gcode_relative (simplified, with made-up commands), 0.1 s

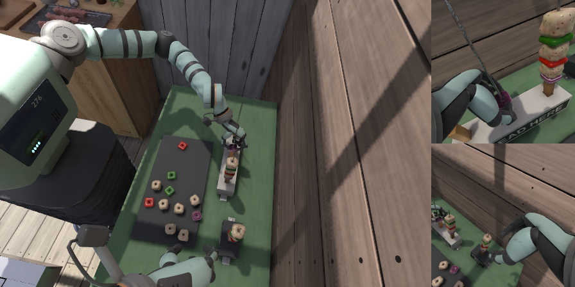R 545 -210 374, -8 41 -91, 98 18 0, 19, tips 13 17 104, 13 62 105, 5 36 62. L 601 132 110, -1 -46 -89, -100 1 0, 12, tips 15 -21 91, 15 -55 92, 5 -38 53. Base. Camera 566 -229 751, -4 51 -86, 98 17 6

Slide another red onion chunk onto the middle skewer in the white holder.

T1 G91 G1 X0.0 Y0.0 Z0.0 A0.0 B0.0 C0.0 S19.5
T2 G91 G1 X0.0 Y0.0 Z0.0 A0.0 B0.0 C0.0 S0.0
